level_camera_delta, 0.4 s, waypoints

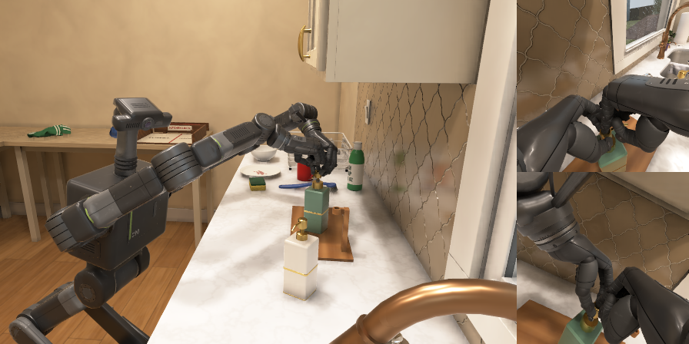R 182 327 1129, 41 89 21, 91 -39 -14, 0, tips 21 44 81, 17 50 125, 6 43 74, -10 41 66, -22 39 60. L 188 339 1134, -23 87 -44, -83 6 56, 14, tips 15 -32 124, 25 -61 125, 6 -61 125, -10 -43 56, -22 -42 51. Base. Camera 546, 0 29 96, 100 0 0

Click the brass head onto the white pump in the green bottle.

R500490500499500502500t500500500i500498500m500500500r500500500l500500500 L500499500498500500486t503480493i498511496m499510496r500500500l500500500 B500500500
